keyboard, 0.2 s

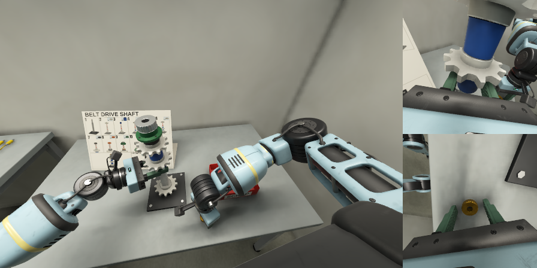R 12 581 192, 1 100 1, -54 0 84, 60. L -144 409 308, 85 17 50, 51 0 -86, 44. Base. Head -17 40. Camera 1333, 0 64 77, 100 0 0

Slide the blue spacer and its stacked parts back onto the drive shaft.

L> f29 x10
